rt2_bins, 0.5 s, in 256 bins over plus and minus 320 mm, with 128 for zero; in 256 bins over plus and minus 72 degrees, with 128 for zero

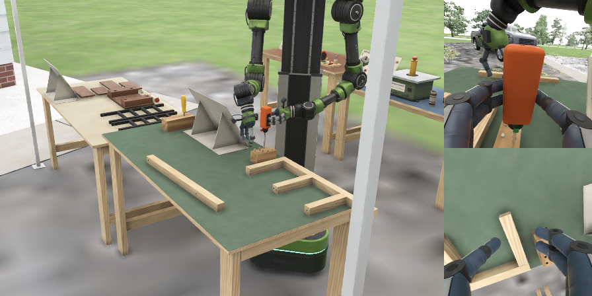R 546 -191 971, -14 -2 -99, -85 -51 13, 50, tips 0 -34 146, 12 33 147, -12 33 147. L 360 -127 1017, 76 -64 -9, -64 -77 0, 35, tips 0 28 145, 12 -25 146, -12 -25 145. Base. Camera 2676 148 1815, -90 -20 -38, -21 98 0

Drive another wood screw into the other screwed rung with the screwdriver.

0 128 128 128 128 128 128 155 128 128 128 128 128 128 128 128 128 128 128 127 128 128 128 214 128 128 128 128 128 128 128 128 128 128 128 128
